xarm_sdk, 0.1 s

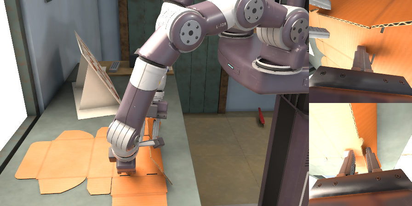R 420 177 71, 13 29 -95, -99 2 -13, 30. L 481 226 16, 0 -57 -82, 2 82 -57, 0. Base. Camera 448 990 574, -6 -90 -42, -100 6 -1
right.set_servo_cartesian([420.4, 177.3, 71.5, -172.1, 16.8, -88.8])
right.set_gripper_position(268)
left.set_servo_cartesian([480.9, 226.4, 15.6, -145.1, 0.4, 179.0])
left.set_gripper_position(0)
base.move(0.0, 0.0, 0.0)

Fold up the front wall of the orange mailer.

right.set_servo_cartesian([400.9, 166.0, 95.6, -176.3, 12.8, -98.9])
right.set_gripper_position(349)
left.set_servo_cartesian([475.6, 233.7, 22.5, -146.7, -1.6, 180.5])
left.set_gripper_position(3)
base.move(-0.1, 0.0, 0.0)
